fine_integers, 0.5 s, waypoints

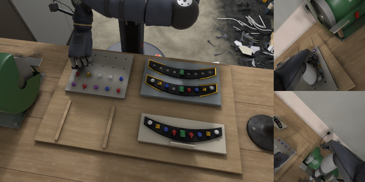R 452 -292 343, 0 0 -100, 100 0 0, 96, tips 15 -12 123, 21 106 124, 4 106 125, -13 107 122, -28 104 102. L 426 -173 23, 4 -1 -100, -98 19 -4, 1, tips 18 -35 106, 19 -57 108, 7 -43 72, -10 -40 64, -21 -39 57. Camera 863 32 585, -50 0 -87, 0 100 0
45152,-29250,34282,-22214,-22207,1,9600,1495,-1203,12307,2112,10564,12424,394,10633,12533,-1255,10668,12163,-2815,10436,10223,42568,-17309,2268,-19793,24079,-495,88,1793,-3457,10613,1898,-5745,10781,656,-4346,7179,-976,-4030,6373,-2116,-3913,5730

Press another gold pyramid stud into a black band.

45201,-29247,34223,-22221,-22210,-1,9600,1492,-1200,12307,2112,10562,12425,393,10631,12533,-1256,10666,12164,-2815,10434,10224,42581,-14309,5268,-19790,24082,-499,0,1890,-4058,10318,1930,-5194,10534,660,-4351,6659,-970,-4028,5902,-2085,-3966,5373
